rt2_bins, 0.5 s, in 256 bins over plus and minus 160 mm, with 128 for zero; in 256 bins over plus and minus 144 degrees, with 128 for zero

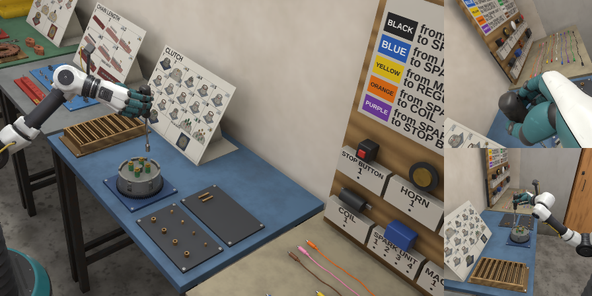R 584 -387 1169, 92 2 -39, 5 -100 6, 25, tips 15 27 124, 21 65 125, 4 67 125, -12 65 121, -28 64 109. Base. Camera 63 -1514 1852, 48 67 -57, 84 -54 7

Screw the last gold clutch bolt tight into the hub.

0 126 124 126 128 128 131 230 128 128 128 128 128 128 128 128 128 128 128 128 128 128 128 128 128 128
